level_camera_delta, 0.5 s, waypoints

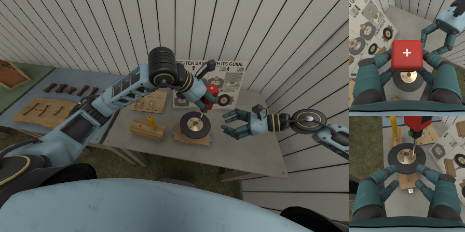R 216 423 233, -77 57 29, 35 0 94, 35, tips 18 -26 130, 19 26 131, -19 25 131, -19 -25 131. L 121 322 289, 67 70 23, 31 1 -95, 35, tips 19 25 131, 19 -25 131, -19 -25 130, -19 26 131. Base. Head 10 57. Camera 652, 0 84 54, 100 0 0

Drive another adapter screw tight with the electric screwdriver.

R500500500500500500499t500500500i500500500m500499500r500500500 L468490506500506500485t500467485i500549466m500548466r500451467 B500500500 E499500
